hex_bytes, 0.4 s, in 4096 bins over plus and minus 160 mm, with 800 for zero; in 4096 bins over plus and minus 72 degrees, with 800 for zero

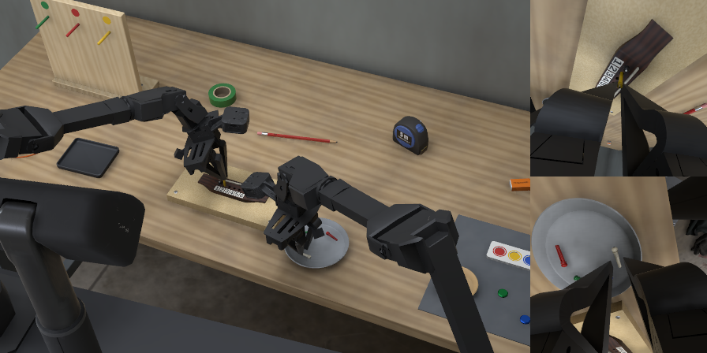R -30 1288 1047, 1 100 0, -59 0 -81, 14. L -177 1255 1215, 36 93 -9, 16 3 99, 6. Camera 1314, -5 72 69, 100 8 0

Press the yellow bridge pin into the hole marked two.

800800800800800800C898108038268038057FEFFF
